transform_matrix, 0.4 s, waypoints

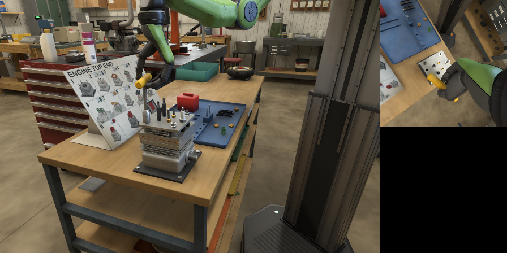R 636 -173 1093, 52 -27 -81, -70 41 -59, 14, tips 16 32 124, 21 62 125, 4 61 126, -12 60 122. Base. Camera 867 413 1240, -49 -77 -42, -84 54 -1
matrix: -0.490 -0.699 0.521 0.636 -0.872 0.408 -0.272 -0.173 -0.022 -0.587 -0.809 1.093; gripper: 0.014; thumb: 0.016 0.032 0.124; index: 0.021 0.062 0.125; middle: 0.004 0.061 0.126; ring: -0.012 0.060 0.122
base: 0.000 0.000 0.000

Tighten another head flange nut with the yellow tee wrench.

matrix: -0.753 -0.530 0.391 0.636 -0.658 0.619 -0.429 -0.174 -0.014 -0.580 -0.814 1.095; gripper: 0.000; thumb: 0.016 0.045 0.120; index: 0.021 0.055 0.123; middle: 0.004 0.054 0.122; ring: -0.012 0.059 0.121
